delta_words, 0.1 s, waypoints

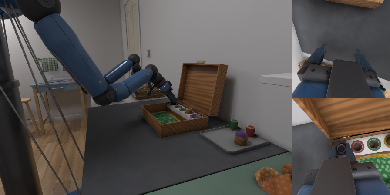R 152 251 950, 58 79 19, 30 0 -95, 29. L -25 227 1074, 23 97 7, -93 24 -29, 94. Base. Camera 332, -1 24 97, 100 4 0

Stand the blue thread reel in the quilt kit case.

R down 8 close 2 L right 0 tipleft 1 B500500500
